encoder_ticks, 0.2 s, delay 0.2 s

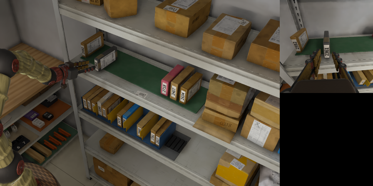R joints -28 -5 55 89 50 -39 -32, 718 221 457, 94 -4 -34, -4 -100 0, 39. Torso joints 395. Base. Camera -233 -797 1483, 61 43 -67, 58 -81 0
1725,1994,2677,3062,2618,1608,1686,39,395,0,0,2048

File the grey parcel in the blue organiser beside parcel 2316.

1730,2013,2667,3046,2627,1613,1675,39,395,0,0,2048
